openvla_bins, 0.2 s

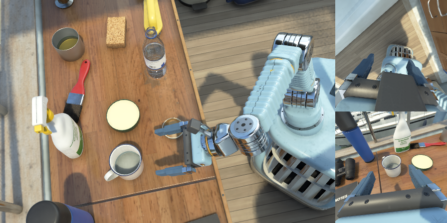R -15 102 810, -87 22 45, -4 -92 38, 94. L 611 317 738, 5 38 92, -83 -50 25, 94. Camera 919, -5 -38 -92

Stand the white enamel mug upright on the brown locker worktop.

done
